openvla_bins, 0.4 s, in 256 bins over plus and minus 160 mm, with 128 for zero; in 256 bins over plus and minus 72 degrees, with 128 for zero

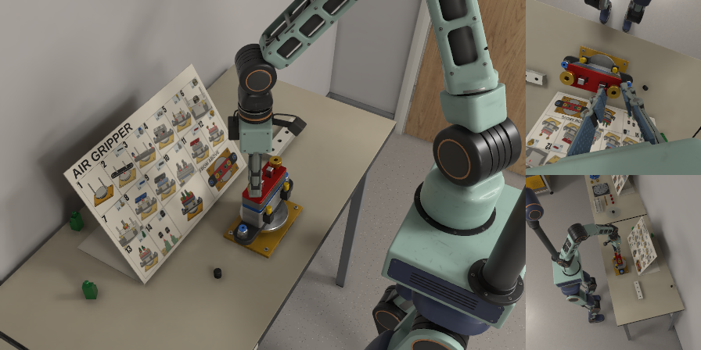R -17 12 1193, -1 69 72, 5 72 -69, 33. Base. Camera 1054, 1 -69 -72

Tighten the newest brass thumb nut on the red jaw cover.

128 128 128 128 128 128 31 128 128 128
